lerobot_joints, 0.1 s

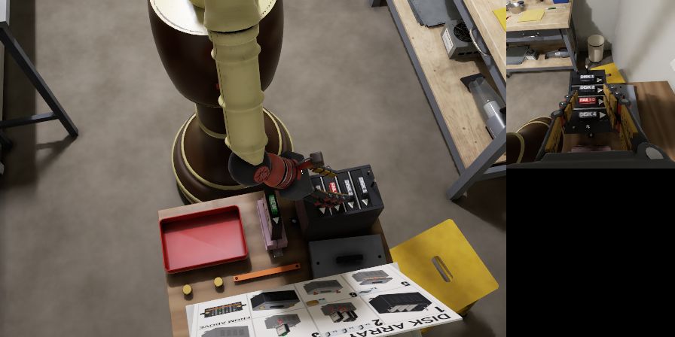R joints -1 24 47 81 63 52 37, 572 207 235, -4 70 -71, 100 5 -1, 56. Torso joints 364. Base. Camera 978 -26 1260, -42 5 -90, 15 99 -2
{"j1.pos": -1.2, "j2.pos": 23.9, "j3.pos": 47.4, "j4.pos": 80.6, "j5.pos": 63.3, "j6.pos": 51.6, "j7.pos": 37.0, "grip.pos": 42, "t1.pos": 363.8, "forward.pos": 0.0, "left.pos": 0.0, "turn_left.pos": 0.0}

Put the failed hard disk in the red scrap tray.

{"j1.pos": -1.7, "j2.pos": 23.8, "j3.pos": 48.3, "j4.pos": 81.0, "j5.pos": 64.6, "j6.pos": 51.4, "j7.pos": 35.8, "grip.pos": 42, "t1.pos": 363.8, "forward.pos": 0.0, "left.pos": 0.0, "turn_left.pos": 0.0}
